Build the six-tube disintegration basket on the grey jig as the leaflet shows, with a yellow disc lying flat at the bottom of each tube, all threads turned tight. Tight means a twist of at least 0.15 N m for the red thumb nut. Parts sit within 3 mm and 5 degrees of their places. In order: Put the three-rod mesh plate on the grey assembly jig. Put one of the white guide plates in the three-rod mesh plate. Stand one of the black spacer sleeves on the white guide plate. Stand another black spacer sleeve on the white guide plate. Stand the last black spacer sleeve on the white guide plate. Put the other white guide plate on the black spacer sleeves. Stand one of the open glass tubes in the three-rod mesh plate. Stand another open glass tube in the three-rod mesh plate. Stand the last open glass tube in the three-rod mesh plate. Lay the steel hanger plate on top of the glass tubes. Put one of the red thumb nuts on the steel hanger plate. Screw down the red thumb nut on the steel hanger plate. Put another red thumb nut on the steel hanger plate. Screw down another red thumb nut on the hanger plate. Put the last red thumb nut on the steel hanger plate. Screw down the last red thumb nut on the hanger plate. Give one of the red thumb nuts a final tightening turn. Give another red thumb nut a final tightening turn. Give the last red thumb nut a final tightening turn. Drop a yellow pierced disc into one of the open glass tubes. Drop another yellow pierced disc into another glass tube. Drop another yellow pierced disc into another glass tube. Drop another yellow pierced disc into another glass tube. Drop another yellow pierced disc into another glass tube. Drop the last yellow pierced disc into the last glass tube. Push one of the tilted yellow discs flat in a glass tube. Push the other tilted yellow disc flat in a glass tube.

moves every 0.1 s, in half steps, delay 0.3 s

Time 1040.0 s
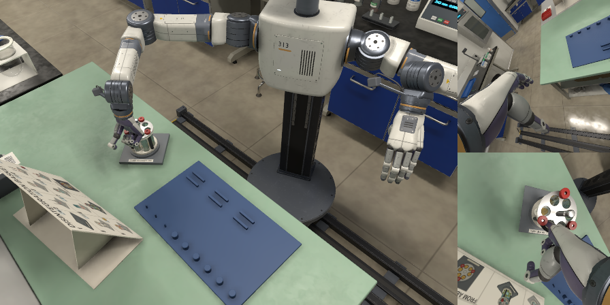C548 R394728462462571441538570560059t515517607i527641601m505541564r490538559l479538554e414667552 L591690407500600500538500593096t515512623i521395624m504393625r487394622l472395602e672677454

Ri501497503
hold
hold
hold
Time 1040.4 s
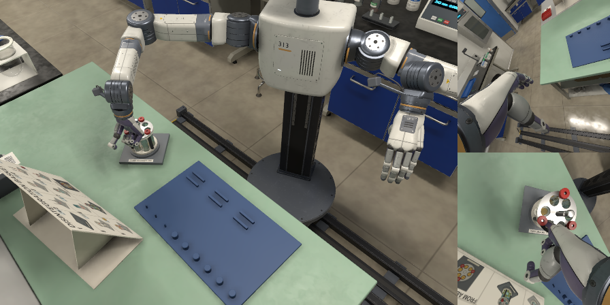C548 R394728462462572441538570560058t515517607i527640602m505541564r490538559l479538554e414667552 L591690407500600500538500593096t515512623i521395624m504393625r487394622l472395602e672677454

hold
hold
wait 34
Ri498498503
hold
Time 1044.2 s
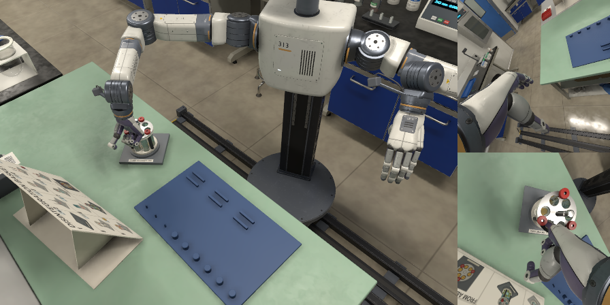C548 R394728462462572441538570560058t515517607i527639602m505541564r490538559l479538554e414667552 L591690407500600500538500593096t515512623i521395624m504393625r487394622l472395602e672677454

Ri498498502
hold
hold
hold
hold
